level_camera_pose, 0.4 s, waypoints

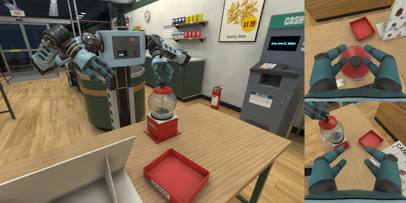R -179 133 580, 73 68 4, 5 0 -100, 46, tips 19 -31 131, 19 31 131, -19 31 131, -19 -31 131. L 58 186 742, 20 74 -64, -95 0 -30, 39, tips 19 28 131, 19 -28 131, -19 -28 131, -19 28 131. Base. Camera 519, 0 38 92, 100 1 0
R455533395573568504505500400046t500500500i500500500m500500500r500500500 L514547436520574436405500470039t500500500i500500500m500500500r500500500 B500500500

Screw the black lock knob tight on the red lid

R455533395573568504505500400045 L514548434508596473404500471038
